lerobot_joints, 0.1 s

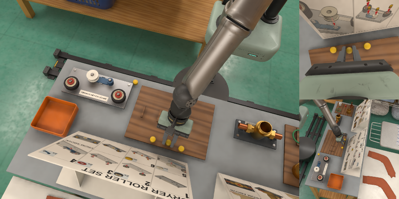R joints 4 41 -14 101 47 19 128, 647 -142 25, 43 -2 -90, -5 -100 0, 20. Torso joints 530. Camera 887 -168 843, -42 -10 -90, -30 95 3
{"j1.pos": 4.5, "j2.pos": 41.3, "j3.pos": -14.1, "j4.pos": 100.9, "j5.pos": 46.8, "j6.pos": 18.9, "j7.pos": 127.8, "grip.pos": 18, "t1.pos": 530.2}

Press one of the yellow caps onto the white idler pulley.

{"j1.pos": 3.1, "j2.pos": 39.9, "j3.pos": -15.8, "j4.pos": 101.3, "j5.pos": 46.2, "j6.pos": 19.6, "j7.pos": 129.2, "grip.pos": 8, "t1.pos": 530.2}
